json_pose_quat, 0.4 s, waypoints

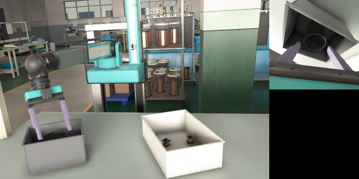R 873 13 120, 32 32 -89, -71 71 0, 98. Camera 1602 458 507, -94 -17 -29, -16 98 -6
{"arm": {"position": [0.873, 0.013, 0.120], "rotation": [0.217, -0.372, 0.898, 0.089], "gripper": 0.098}}

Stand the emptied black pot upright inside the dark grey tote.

{"arm": {"position": [0.857, -0.005, 0.193], "rotation": [0.187, -0.303, 0.932, 0.065], "gripper": 0.128}}
